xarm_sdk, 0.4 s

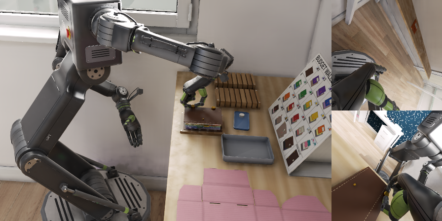R 345 -236 824, 0 0 -100, -96 28 0, 3, tips 18 34 106, 19 59 108, 6 44 63, -10 42 57, -22 41 51. L 176 -23 607, -40 -91 -8, -52 16 84, 96, tips 15 12 123, 21 -106 124, 4 -106 125, -13 -107 122, -28 -104 102. Base. Camera -338 -1427 1616, 37 78 -51, 91 -41 3
right.set_servo_cartesian([345.5, -236.3, 824.2, 179.7, 0.0, -106.5])
right.set_gripper_position(27)
right.move_thumb(18.1, 33.7, 106.4)
right.move_index(19.3, 59.1, 108.2)
right.move_middle(6.1, 44.2, 63.3)
right.move_ring(-9.9, 42.1, 56.6)
right.move_little(-21.7, 41.0, 51.4)
left.set_servo_cartesian([175.6, -23.3, 607.1, 95.3, -32.5, -26.3])
left.set_gripper_position(850)
left.move_thumb(15.0, 12.0, 123.1)
left.move_index(21.1, -105.7, 124.2)
left.move_middle(4.0, -106.2, 125.3)
left.move_ring(-12.6, -106.9, 121.5)
left.move_little(-28.2, -104.4, 102.2)
base.move(0.0, 0.0, 0.0)

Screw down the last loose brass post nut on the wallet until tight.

right.set_servo_cartesian([347.7, -238.7, 824.0, 179.7, 0.1, -158.2])
right.set_gripper_position(0)
right.move_thumb(18.7, 45.3, 99.9)
right.move_index(20.4, 47.1, 101.1)
right.move_middle(6.1, 43.8, 63.6)
right.move_ring(-10.0, 42.0, 56.7)
right.move_little(-21.5, 41.4, 51.0)
left.set_servo_cartesian([175.5, -23.5, 607.1, 95.3, -32.6, -26.3])
base.move(0.1, 0.1, 0.0)
